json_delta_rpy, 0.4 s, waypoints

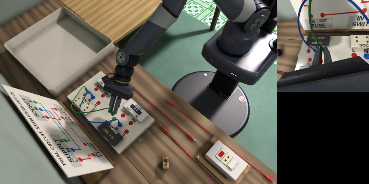R 669 -167 90, 67 22 -71, 31 -95 0, 9. Camera 827 196 853, -33 -39 -86, -70 71 -6

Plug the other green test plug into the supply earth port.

{"arm": {"position": {"x": 1.4, "y": -0.2, "z": -24.2}, "rotation": {"roll": 0.0, "pitch": 0.1, "yaw": 0.0}, "grip": 0.00}}
